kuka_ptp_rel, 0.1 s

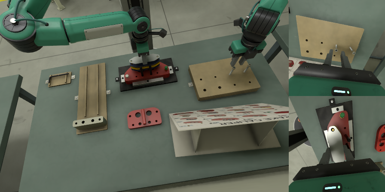R joints 76 28 -107 120 -114 78 15, 397 -61 926, 0 -1 -100, 99 -13 0, 43. L joints 87 52 -115 100 -97 64 -137, 563 317 924, 0 0 -100, 12 99 0, 27. Torso joints 762. Base. Camera 918 -126 1541, -46 2 -89, 25 96 -11

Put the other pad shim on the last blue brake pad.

R: PTP_REL {A1 -0.41, A2 -0.05, A3 -0.28, A4 -0.35, A5 -0.50, A6 -0.29, A7 -0.08}
R: GRIP(29.6)
